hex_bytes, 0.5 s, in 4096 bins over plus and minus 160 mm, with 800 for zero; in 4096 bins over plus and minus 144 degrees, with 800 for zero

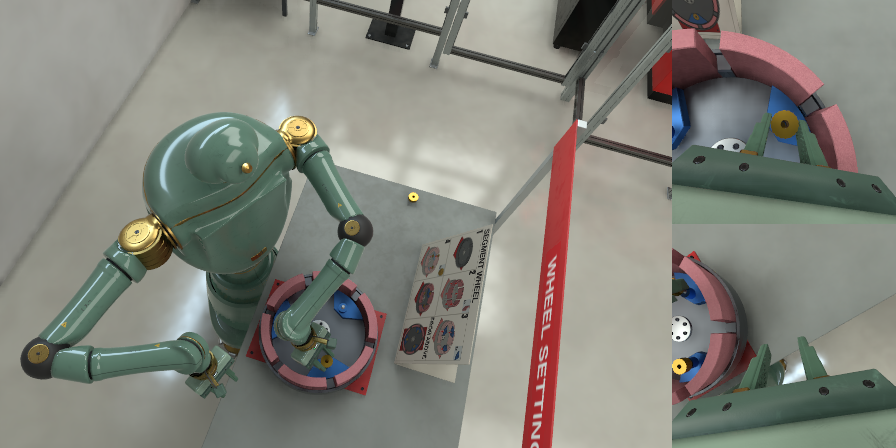R -202 1277 154, 31 93 -22, -58 0 -81, 39. L 57 1355 232, 45 85 -28, -53 1 -85, 35. Base. Camera 2307, 6 90 44, 100 -6 0

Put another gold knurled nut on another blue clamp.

800800800800800800A647DF80183880080080094D800800800
